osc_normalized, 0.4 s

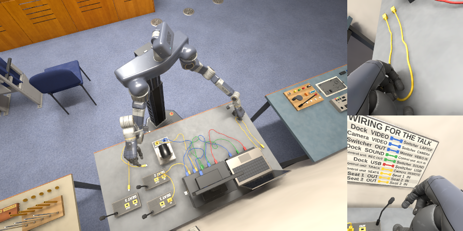R 412 -471 475, 47 -2 -88, 61 -72 34, 18, tips 15 24 124, 15 70 126, 6 44 74, -10 40 66, -21 39 59. L 561 423 -1, 0 -1 -100, -100 6 0, 17, tips 17 -24 106, 17 -69 108, 6 -44 74, -10 -40 66, -21 -39 60. Base. Camera 677 -458 1477, -32 29 -90, 67 74 0

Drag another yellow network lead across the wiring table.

[0.000, 0.000, 0.000, 0.000, 0.000, 0.000, 0.63, 0.000, 0.000, 0.000, 0.000, 0.000, 0.000, 0.000, 0.000, 0.000, 0.000, 0.000, 0.000, 0.000, 0.000, 0.000, -0.004, 0.001, -0.022, 0.000, 0.000, 0.000, 0.71, 0.001, -0.027, 0.003, 0.000, 0.021, 0.004, 0.000, 0.000, 0.000, 0.000, 0.000, 0.000, 0.000, 0.000, 0.000, 0.000, 0.000, 0.000]
